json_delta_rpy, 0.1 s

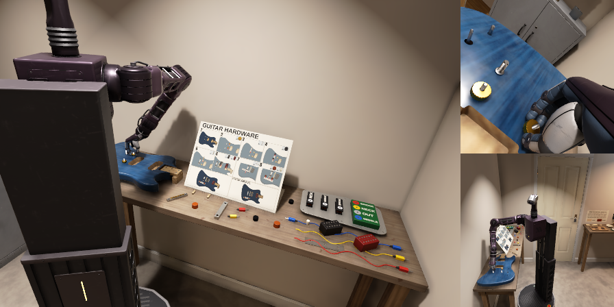R 466 -70 66, 0 1 -100, 47 88 1, 14, tips 12 24 104, 20 50 105, 5 51 105, -8 34 50, -18 33 45. Base. Camera -737 -281 657, 88 -20 -44, -19 -98 7

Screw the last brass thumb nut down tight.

{"arm": {"position": {"x": 0.3, "y": -0.4, "z": 0.1}, "rotation": {"roll": -0.1, "pitch": -0.1, "yaw": -11.1}, "grip": 0.00, "thumb": {"thumb_x": -0.1, "thumb_y": 1.7, "thumb_z": 0.2}, "little": {"little_x": -0.1, "little_y": 1.0, "little_z": 0.0}}}
